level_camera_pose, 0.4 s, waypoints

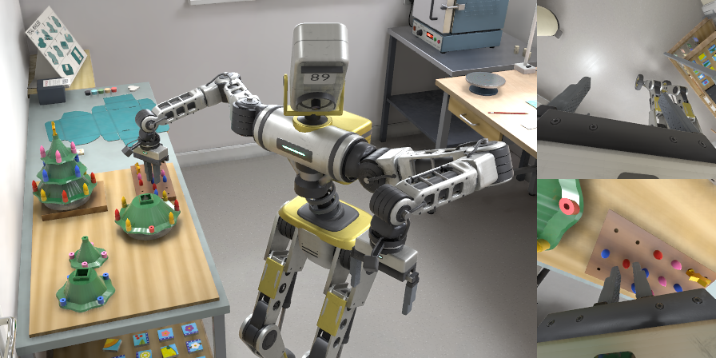R -377 1071 1798, 0 100 0, -84 0 54, 21. L 222 837 962, 0 100 0, -74 0 67, 110. Base. Camera 1942, 0 51 86, 100 0 0
R406768700500600500416500554021 L556709491500600500426500567110 B500500500

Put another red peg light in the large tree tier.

R406775700500600500416500554021
